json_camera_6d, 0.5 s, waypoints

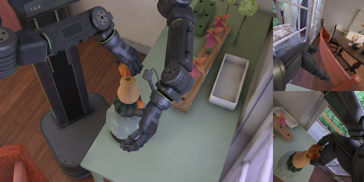R -27 -80 993, -1 57 82, 93 30 -20, 51, tips 12 6 105, 18 69 105, 3 70 106, -11 64 102, -23 66 92. L -35 107 833, -81 37 46, -5 -82 56, 81, tips 12 11 103, 18 -88 105, 3 -90 105, -11 -90 102, -24 -88 86. Base. Camera 1179, 0 -58 -82
{"right": {"position": [-0.027, -0.080, 0.993], "rotation": [0.359, -0.765, 0.535, 0.933, 0.298, -0.201], "gripper": 0.051, "thumb": [0.012, 0.006, 0.105], "index": [0.018, 0.069, 0.105], "middle": [0.003, 0.070, 0.106], "ring": [-0.011, 0.064, 0.102], "little": [-0.023, 0.066, 0.092]}, "left": {"position": [-0.035, 0.107, 0.833], "rotation": [-0.587, -0.432, -0.685, -0.050, -0.825, 0.563], "gripper": 0.081, "thumb": [0.012, 0.011, 0.103], "index": [0.018, -0.088, 0.105], "middle": [0.003, -0.090, 0.105], "ring": [-0.011, -0.090, 0.102], "little": [-0.024, -0.088, 0.086]}, "base": [0.000, 0.000, 0.000]}

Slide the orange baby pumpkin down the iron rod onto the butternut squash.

{"right": {"position": [-0.026, -0.063, 1.020], "rotation": [0.359, -0.765, 0.535, 0.933, 0.298, -0.200], "gripper": 0.036, "thumb": [0.012, 0.023, 0.103], "index": [0.017, 0.060, 0.104], "middle": [0.004, 0.064, 0.104], "ring": [-0.010, 0.063, 0.102], "little": [-0.023, 0.066, 0.092]}, "left": {"position": [-0.035, 0.107, 0.833], "rotation": [-0.588, -0.431, -0.684, -0.050, -0.825, 0.563], "gripper": 0.081, "thumb": [0.012, 0.011, 0.103], "index": [0.018, -0.089, 0.104], "middle": [0.004, -0.090, 0.105], "ring": [-0.011, -0.090, 0.102], "little": [-0.024, -0.088, 0.086]}, "base": [0.000, 0.000, 0.000]}
